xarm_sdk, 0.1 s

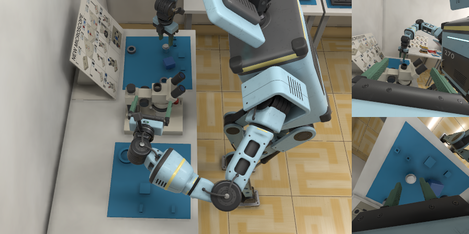R 420 -319 81, 0 0 -100, -76 65 0, 48. L 451 187 307, -17 -98 -8, -98 17 0, 110. Base. Camera 370 1084 1585, 0 -55 -84, -100 -1 1
right.set_servo_cartesian([420.5, -319.3, 80.8, -179.9, 0.1, -130.4])
right.set_gripper_position(368)
left.set_servo_cartesian([451.1, 187.3, 307.2, -177.8, -85.5, -102.3])
left.set_gripper_position(850)
base.move(0.0, 0.0, 0.0)

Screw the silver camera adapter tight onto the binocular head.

right.set_servo_cartesian([420.8, -318.8, 77.9, -179.9, 0.2, -130.4])
left.set_servo_cartesian([451.2, 187.3, 307.3, -177.7, -85.5, -102.3])
base.move(0.0, 0.1, 0.0)
